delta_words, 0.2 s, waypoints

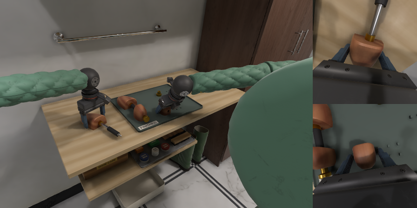R 62 522 807, -29 85 44, 83 0 56, 75. L -260 532 704, -1 100 1, -60 0 -80, 83. Base. Camera 546, 2 52 85, 100 -4 0

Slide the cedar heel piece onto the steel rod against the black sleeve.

R up 1 close 23 L down 1 tipaway 0 close 10 B500500500
